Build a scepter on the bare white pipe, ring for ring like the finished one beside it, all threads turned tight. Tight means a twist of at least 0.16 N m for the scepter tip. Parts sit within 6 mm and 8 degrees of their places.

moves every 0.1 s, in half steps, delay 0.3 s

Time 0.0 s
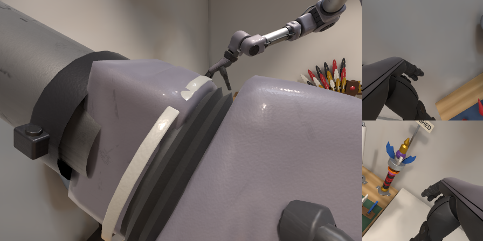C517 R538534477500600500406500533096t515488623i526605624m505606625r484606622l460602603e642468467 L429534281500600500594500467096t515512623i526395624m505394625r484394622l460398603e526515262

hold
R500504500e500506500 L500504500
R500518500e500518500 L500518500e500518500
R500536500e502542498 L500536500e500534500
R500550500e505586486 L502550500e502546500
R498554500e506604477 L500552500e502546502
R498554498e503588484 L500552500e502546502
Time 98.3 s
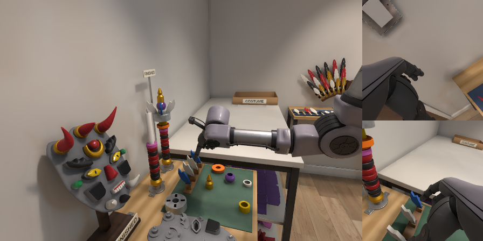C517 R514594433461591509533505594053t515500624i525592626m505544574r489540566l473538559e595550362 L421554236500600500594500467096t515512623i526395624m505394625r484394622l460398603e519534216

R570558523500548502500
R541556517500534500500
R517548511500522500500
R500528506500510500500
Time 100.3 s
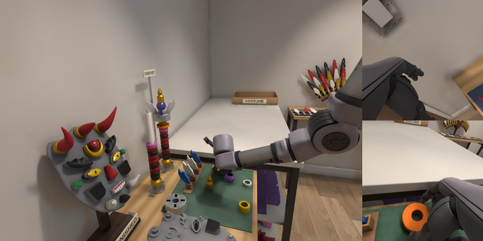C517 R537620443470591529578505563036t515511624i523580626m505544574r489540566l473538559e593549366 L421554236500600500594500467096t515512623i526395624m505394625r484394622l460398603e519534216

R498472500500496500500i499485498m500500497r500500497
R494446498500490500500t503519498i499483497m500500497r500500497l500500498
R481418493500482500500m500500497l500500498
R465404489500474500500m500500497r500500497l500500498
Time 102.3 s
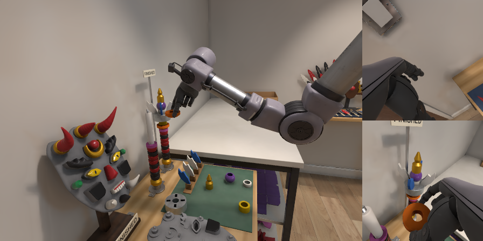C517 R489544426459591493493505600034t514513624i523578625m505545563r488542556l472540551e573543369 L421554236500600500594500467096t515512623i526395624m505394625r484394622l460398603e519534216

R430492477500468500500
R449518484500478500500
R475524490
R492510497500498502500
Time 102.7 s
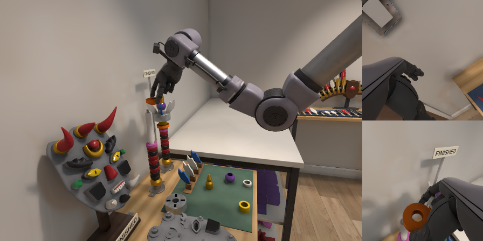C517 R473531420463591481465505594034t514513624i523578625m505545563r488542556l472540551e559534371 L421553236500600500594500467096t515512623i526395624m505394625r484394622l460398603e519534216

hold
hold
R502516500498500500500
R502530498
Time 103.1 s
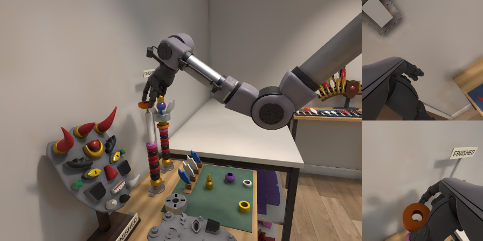C517 R468535419464591478459505591034t514513624i523578625m505545563r488542556l472540551e556532370 L421554236500600500594500467096t515512623i526395624m505394625r484394622l460398603e519534216

R502536498
R500534498498500500500
R500542500
R500556502
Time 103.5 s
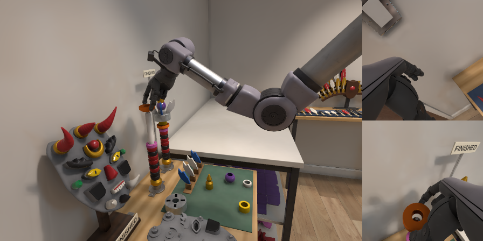C517 R468539418464590478459506591034t514513624i523578625m505545563r488542556l472540551e558534369 L421554236500600500594500467096t515512623i526395624m505394625r484394622l460398603e519534216

R502576500
R500588500t504518497r500501500
R500590498
R500580500
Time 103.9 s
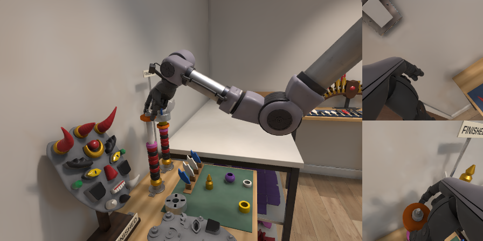C517 R468550418464590477459507591034t514513624i523578625m505545563r488542556l472540551e561537368 L421554236500600500594500467096t515512623i526395624m505394625r484394622l460398603e519534216

R500558500
R500542500
R500520500
R500508500
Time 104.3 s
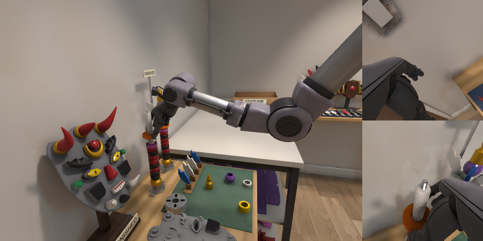C517 R468567418464590477459507591034t516513624i523578625m505545563r488543556l472540551e565539366 L421554236500600500594500467096t515512623i526395624m505394625r484394622l460398603e519534216

hold
hold
R500498500502500498500t502514498i499487498
R500498500504500494500t500505500i499495500
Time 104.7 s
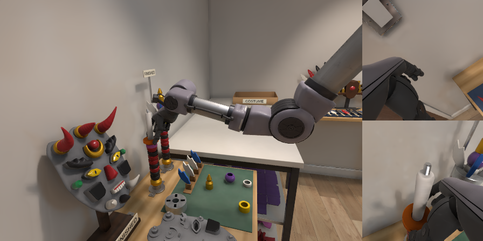C517 R468569418464590477459507591034t516513624i523578625m505545563r488543556l472540551e565540365 L421554236500600500594500467096t515512623i526395624m505394625r484394622l460398603e519534216

R498498498504500494500t500499500i500501500
R502500500504500494500
R523502508t500499500i500501500
R549504514
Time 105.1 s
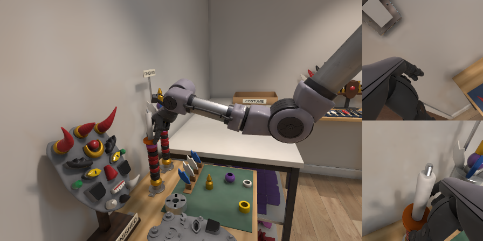C517 R468569418466592478459507591036t515511624i523579626m505545563r488543556l472540551e564539365 L421554236500600500594500467096t515512623i526395624m505394625r484394622l460398603e519534216

R579514510t500497500i500502500
R598524498t500494500i501506500m500499504r500498504l500499503
R601536480498500502500t500494500i501507500m500499506r500499505l500499504
R595544464498502502500m500500507r500499505l500499505
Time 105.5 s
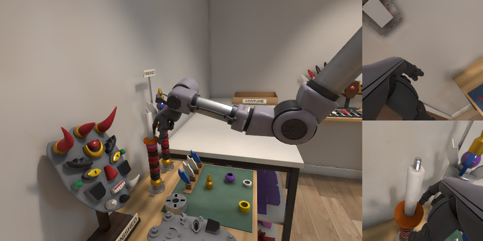C517 R477570420468592480460506591038t516510624i524581626m505545563r488543556l472540551e572543366 L421553236500600500594500467096t515512623i526395624m505394625r484394622l460398603e519534216

R593550455i500503500m500500506r500499505l500499505
R591550453m500500505r500499505
R593552453498500500500r500499504l500499503
R593552453498500502500m500500502
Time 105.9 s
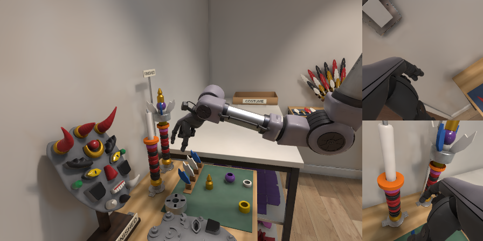C517 R497578414467592480460506592047t515504624i524588626m505544570r489541562l473538557e594550363 L421554236500600500594500467096t515512623i526395624m505394625r484394622l460398603e519534216

R591552453
R589550453498502502500m500500501
R589550453
R592552451
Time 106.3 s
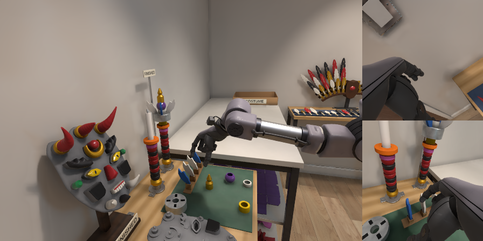C517 R516589404466592479461506592047t515504624i524588626m505544574r489540566l473537560e615552354 L421554236500600500594500467096t515512623i526395624m505394625r484394622l460398603e519534216

R592552451
R589550453498500502500
R585554455498502502500
R577560458
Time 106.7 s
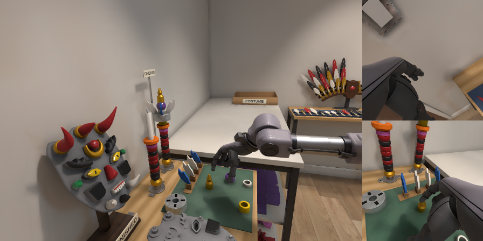C517 R532598396465591479461506592047t515504624i524588626m505544574r489540566l473537560e630549347 L421554236500600500594500467096t515512623i526395624m505394625r484394622l460398603e519534216

R546556468
R517550481
R499532492
hold
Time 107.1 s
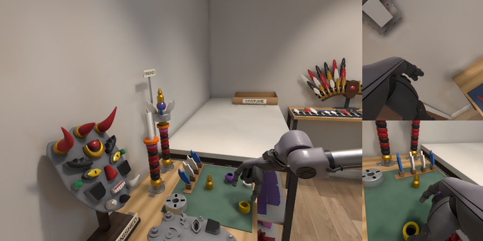C517 R550610386464591479462507592047t515504624i524588626m505544574r489540566l473537560e645543337 L422554236500600500594500467096t515512623i526395624m505394625r484394622l460398603e519534216

hold
hold
R494512498t500502500i500498500
R488522495t500505500i500495500
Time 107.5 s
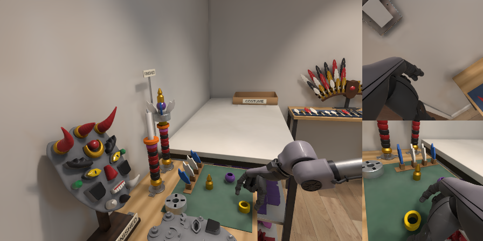C517 R549615385464591478462507592047t515504624i524588626m505544574r489540566l473537560e644544336 L421554236500600500594500467096t515512623i526395624m505394625r484394622l460398603e519534216

R487526493
R492522495t500505500i500495500
Rt500504500i500495500
Ri500495500
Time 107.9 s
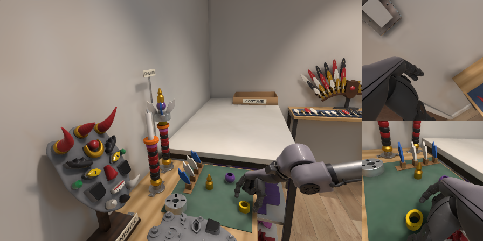C517 R548618384464591478462507592042t515508624i524584626m505544574r489540566l473537560e641545335 L421553236500600500594500467096t515512623i526395624m505394625r484394622l460398603e519534216

Rt499503500i499495500
Rt499503500i499495500
Ri500495500
Rt500503500i499495500
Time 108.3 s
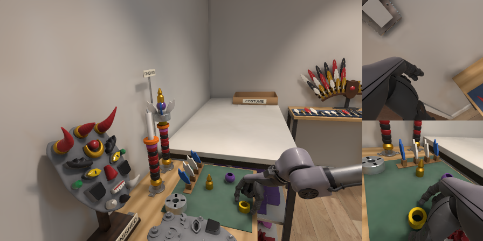C517 R547619384464591478462507592035t515512624i523579626m505544574r489540566l473537560e641545335 L421554236500600500594500467096t515512623i526395624m505394625r484394622l460398603e519534216

Rt500504500i499495500
Rt500504500i499495500
Rt500504500i499495500
Rt500504500i499495500
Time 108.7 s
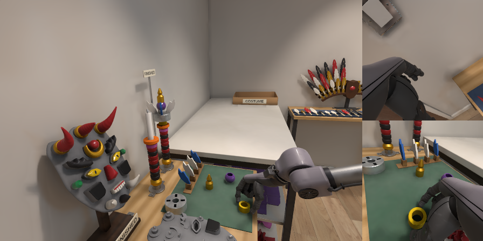C517 R547619384464591478462507592029t515514624i523573626m505544574r489540566l473537560e641545335 L421554236500600500594500467096t515512623i526395624m505394625r484394622l460398603e519534216

Rt500504500i499495500
Rt500504500i499494500
R500496500i500495499
R498476500t501510498i499490496m500500497r500500498l500500498
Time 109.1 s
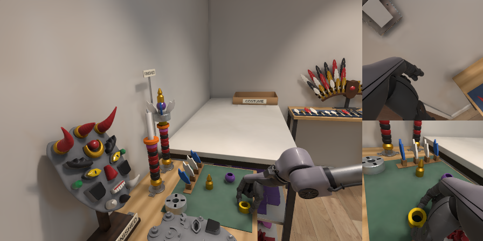C517 R547619384464591478462507592021t515519624i522567626m505544574r489540566l473537560e641545335 L421554236500600500594500467096t515512623i526395624m505394625r484394622l460398603e519534216

R494452502t502517496i499485494r500500497
R481424510t502518496i499485494m500500497l500500497
R465410517t503518496i499484495m500500497r500500497
R448408522m500500497r500500497l500500498
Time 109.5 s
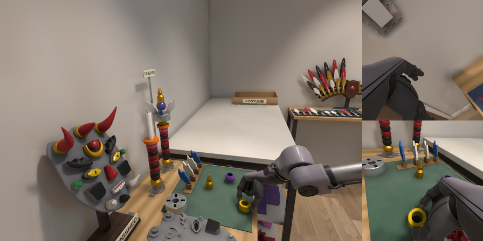C517 R547615384464591479462507592019t514520624i522565625m505544572r489540564l473537558e642545334 L421554236500600500594500467096t515512623i526395624m505394625r484394622l460398603e519534216

R434410527m500500497l500500498
R428414530m500500497r500500497l500500498
R428414532
R430416532i499483494m500500497r500501497l500501498
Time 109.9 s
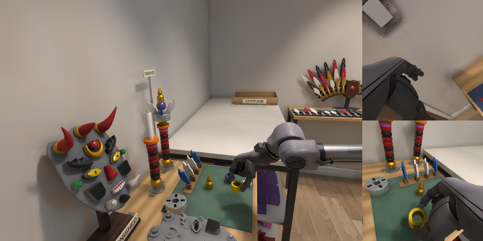C517 R538597389464591479462507592018t513521624i522565625m505544568r489540561l473537556e637547338 L421554236500600500594500467096t515512623i526395624m505394625r484394622l460398603e519534216

R430418532
R428416530t504517497m500500497r500501498l500501498
R428414530
R428416530
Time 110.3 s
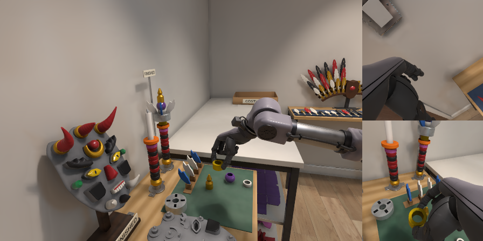C517 R523579395464591478462507592018t513521624i522565625m505544565r488541557l473538553e622552346 L421554236500600500594500467096t515512623i526395624m505394625r484394622l460398603e519534216

R428416532m500501499r500502499l500501499
R430416532
R430416532
R428416532
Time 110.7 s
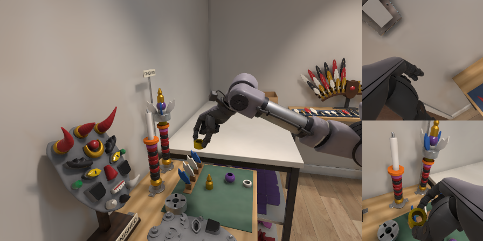C517 R508562401464591478462507592019t514521624i522565625m505544563r488542556l473539552e601552354 L421554236500600500594500467096t515512623i526395624m505394625r484394622l460398603e519534216

R426418532
R420426534
R417438537
R409452539
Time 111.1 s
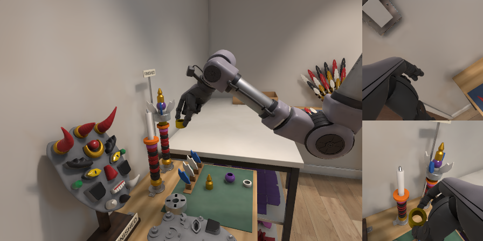C517 R494545407464591478462507592019t514521624i522565625m505545563r488543556l472540551e580547363 L421553236500600500594500467096t515512623i526395624m505394625r484394622l460398603e519534216

R411468537
R424484532
R446496524
R471502512
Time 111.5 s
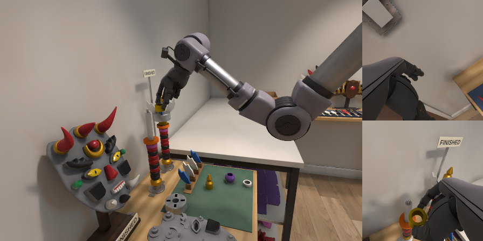C517 R476535415464591478462507592019t514521624i522565625m505545563r488543556l472540551e560536368 L421554236500600500594500467096t515512623i526395624m505394625r484394622l460398603e519534216

hold
hold
hold
Rt505517496l500501499
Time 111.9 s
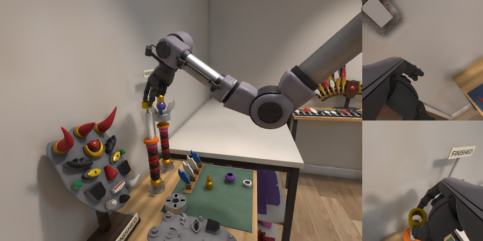C517 R468534418464591478462507592019t514521624i522565625m505545563r488543556l472540551e555531369 L421554236500600500594500467096t515512623i526395624m505394625r484394622l460398603e519534216

R500504500
R500518502498500500500
R500534502
R500538502498500500500
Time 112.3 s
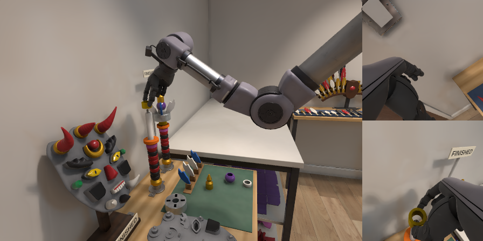C517 R468534418464591478462507592019t515521624i522565625m505545563r488543556l472540551e555532369 L421553236500600500594500467096t515512623i526395624m505394625r484394622l460398603e519534216

R500540500
R500554500
R500574500
R500588500
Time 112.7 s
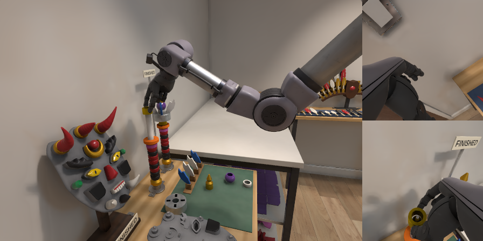C517 R468541419464590477462508592019t515521624i522565625m505545563r488543556l472540550e557534369 L421553236500600500594500467096t515512623i526395624m505394625r484394622l460398603e519534216

R500588500
R500574498
R500548498
R500526500
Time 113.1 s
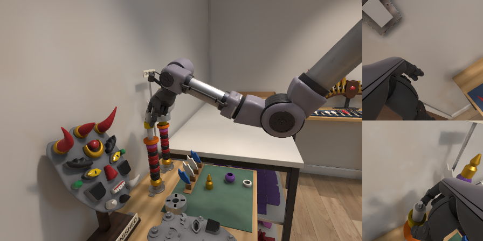C517 R468558419464591477462508592019t515521624i522565625m505545563r488543556l472540550e562538367 L421554236500600500594500467096t515512623i526395624m505394625r484394622l460398603e519534216

Rt502517496
hold
hold
R500502500502500498500t501509499i499491498
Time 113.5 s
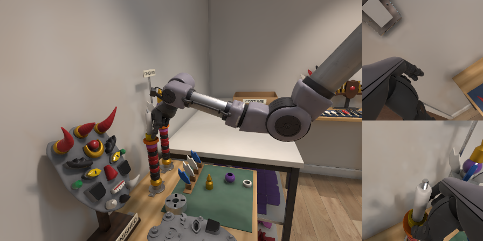C517 R468564419464590477462508592019t515521624i522565625m505545563r488543556l472540550e564539366 L421553236500600500594500467096t515512623i526395624m505394625r484394622l460398603e519534216

R498500500502500494500t501500500i500499500
R498500498504500494500t501499500i500501500
R500496500504500494500
R510478503t501500500i500501500
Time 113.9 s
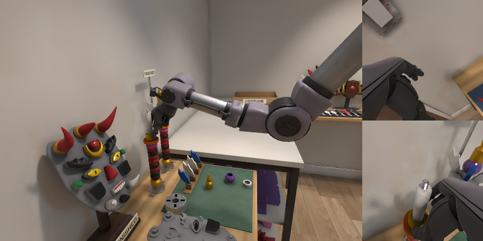C517 R468564419465591478462508592020t515520624i522566626m505545563r488543556l472540550e563538366 L421554236500600500594500467096t515512623i526395624m505394625r484394622l460398603e519534216

R523450508t500499500i500501500
R541424513500498500500t500495500i500505500m500500501
R557418514500496500500t500492500i501511500m500499505r500498504l500499504
R581436512500490498500t500490500i501513500m500498507r500499505
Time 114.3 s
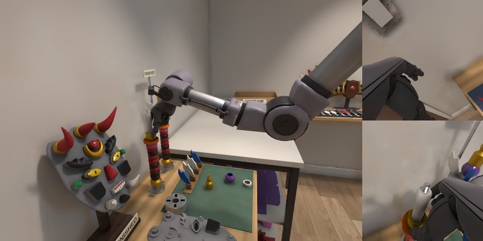C517 R470560419468592479462508592022t515519624i522567626m505545563r488543556l472540550e562538366 L421553236500600500594500467096t515512623i526395624m505394625r484394622l460398603e519534216

R597470504502480498500t500490500i501513500m500498508r500499505l500499504
R585516483502464498500t500490500i501511500m500500506r500499506l500499504
R559550463502448498500t500489500i501511500m500501504l500499504
R520572446504440498500t500489500i501511500r500499504l500499504
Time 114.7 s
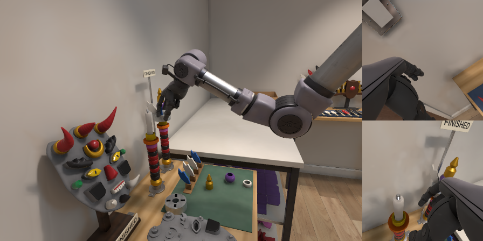C517 R485547421469593478456507590038t515509624i524581626m505543569r488542560l472539554e574541375 L421553236500600500594500467096t515512623i526395624m505394625r484394622l460398603e519534216

R489580441504440500500t500489500i501511500m500500502r500499502
R473588436504440500500t500491499i501509500m500500501l500499501
R473594440504442500500t500496500
R477604444504442500500
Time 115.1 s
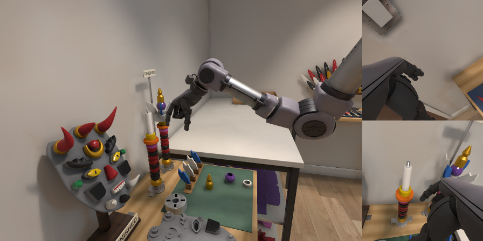C517 R492560411481594471425505566060t515495624i525596626m505544574r489540565l473538559e587545375 L422554236500600500594500467096t515512623i526395624m505394625r484394622l460398603e519534216

R482606453504446500500t500501501
R487612461504450500500
R491612467504454502500
R494614474502458502500
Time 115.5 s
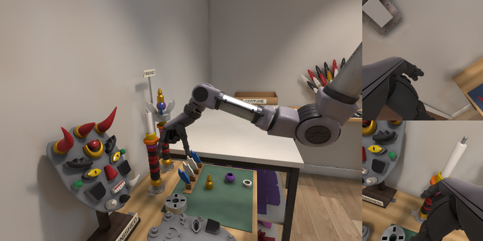C517 R488578401492595469407504536067t515491624i525601626m505544574r489540566l473537559e585546371 L421554236500600500594500467096t515512623i526395624m505394625r484394622l460398603e519534216

R496608480502464502500
R497586486504472502500
R499566488504478502500
R502536494502488500500
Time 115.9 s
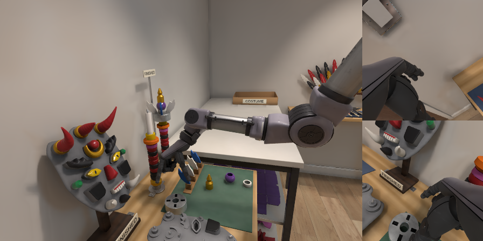C517 R486603394503595469400504503066t515492624i525601626m505544574r489540566l473537559e577544369 L421554236500600500594500467096t515512623i526395624m505394625r484394622l460398603e519534216

hold
R500500500
hold
hold
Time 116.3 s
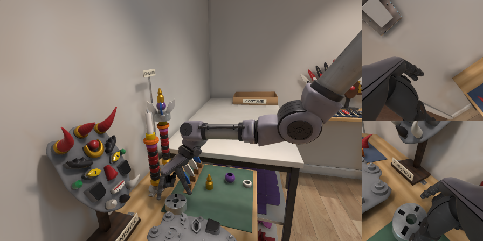C517 R487612393506596471400504492066t515492624i525601626m505544574r489540566l473537559e573542369 L421554236500600500594500467096t515512623i526395624m505394625r484394622l460398603e519534216

hold
R501516492t500503501i500498500
R501530486t500505501i500497500
R501534486t500504500i500497499
R501524492i500497500
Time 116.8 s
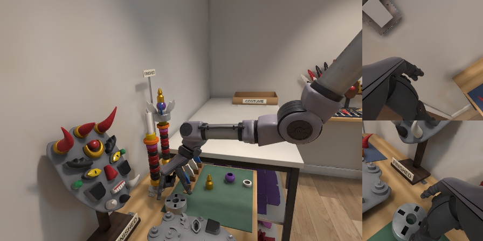C517 R487613392506596471400504492065t515492624i525600626m505544574r489540566l473537559e573542369 L421554236500600500594500467096t515512623i526395624m505394625r484394622l460398603e519534216

R502514498i500496500
Rt500502499i500495500
Rt500505500
Rt500506500i500496500
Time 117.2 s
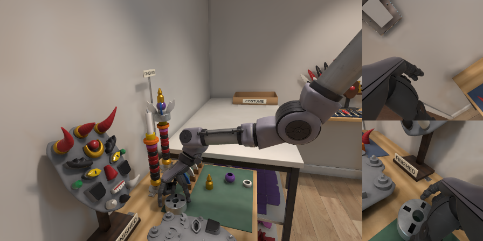C517 R487619390506596471400504492058t515497625i525596626m505544574r489540566l473537559e571542368 L421553236500600500594500467096t515512623i526395624m505394625r484394622l460398603e519534216

R500500500t500506500i500495500
Rt500505500
Rt500504500
Rt500514500i499487500m500500498r500500498l500500499
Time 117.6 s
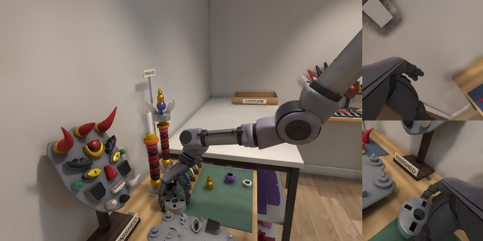C517 R487619390506596471400504493050t515502624i524590626m505544574r489540566l473537559e571542368 L421554236500600500594500467096t515512623i526395624m505394625r484394622l460398603e519534216

R500496500t501524499i498477499m500500497r500500497l500500497
R500476500t502528498i498473497m500500497r500500497
R500450500t503529498i498472497m500500497r500500497
R500422500m500500497r500500497l500500498
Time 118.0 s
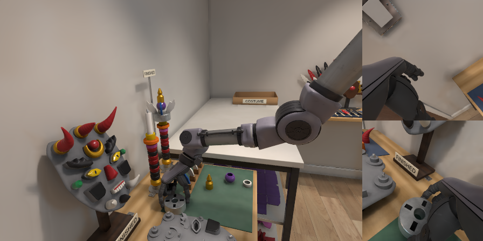C517 R487618390506596471400504493047t514504624i524589626m505544572r489540564l473537558e571542368 L421554236500600500594500467096t515512623i526395624m505394625r484394622l460398603e519534216

R500404500t505528498m500500497r500500497l500500498
R500392502500502500500m500500497r500500497l500500498
R502390502500506500500m500500497r500501497l500501498
R502390504498514500500
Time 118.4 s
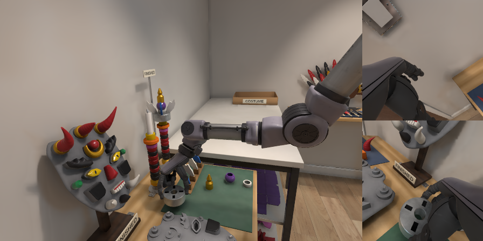C517 R487604390505596472400503493046t513505624i524588626m505544569r489540560l473537555e576545367 L421554236500600500594500467096t515512623i526395624m505394625r484394622l460398603e519534216

R504390506498524500500m500500497r500501498l500501498
R505390510498534500500
R507394511498540498500
R507392513500546498500m500501498r500501499l500501499
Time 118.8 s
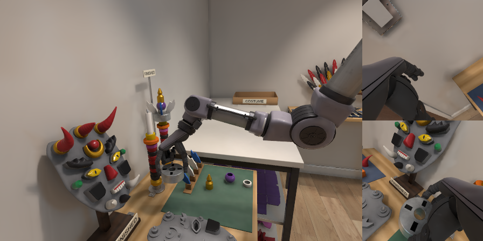C517 R487581391502596471400503503047t514505624i524588626m505544565r488541557l473538553e581546368 L421554236500600500594500467096t515512623i526395624m505394625r484394622l460398603e519534216

R505394516500550500500
R498394520500554500500
R490398525500556500500
R480402530500556500500
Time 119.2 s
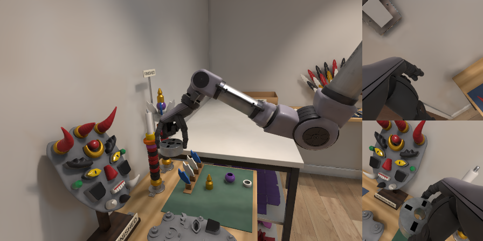C517 R488562393494596472404503529047t514505624i524588626m505544563r488542556l472539552e582546367 L421554236500600500594500467096t515512623i526395624m505394625r484394622l460398603e519534216

R475410536500556500500
R462422547500556498500
R448438558500554498500t505528497r500501500l500501499
R437466565500546498500
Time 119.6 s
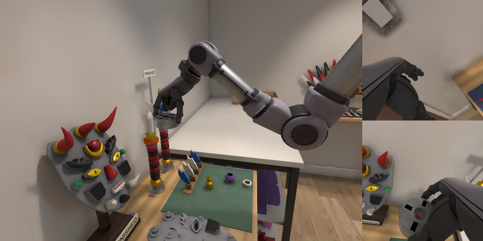C517 R485539400482596477426503568047t514505624i524588626m505545562r488542556l472540551e568542363 L421554236500600500594500467096t515512623i526395624m505394625r484394622l460398603e519534216

R437492567500536500500
R446510558502524500500
R459514543502516500500
R476512524
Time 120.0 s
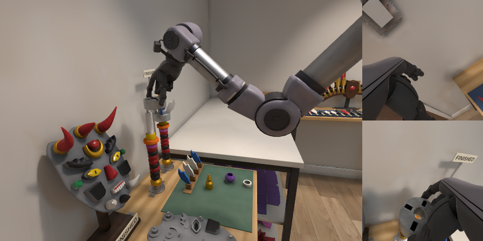C517 R474531413476595483453504588047t515505624i524588626m505545562r488543556l472540550e554532365 L421553236500600500594500467096t515512623i526395624m505394625r484394622l460398603e519534216

hold
hold
hold
hold
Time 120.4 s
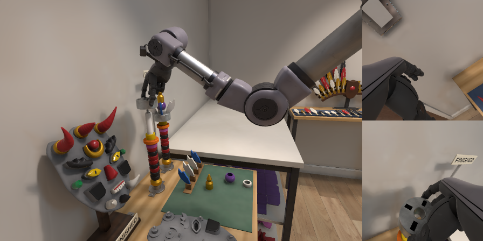C517 R468533419475596485459504591047t515505624i524588626m505545562r488543556l472540550e550529367 L421554236500600500594500467096t515512623i526395624m505394625r484394622l460398603e519534216

hold
R500516496500502500500
R499530492500506500500
R499536492
R500534496
R500542500
